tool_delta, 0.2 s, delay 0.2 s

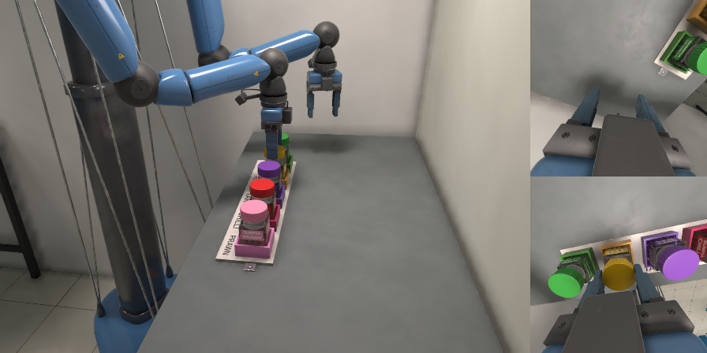R 14 432 1008, 0 100 0, -18 0 -98, 54. L 166 399 1209, 0 100 0, -99 0 -11, 66. Base. Camera 541, -1 45 89, 100 2 0

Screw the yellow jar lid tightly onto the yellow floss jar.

R500500501500500595486 L500500500 B500500500
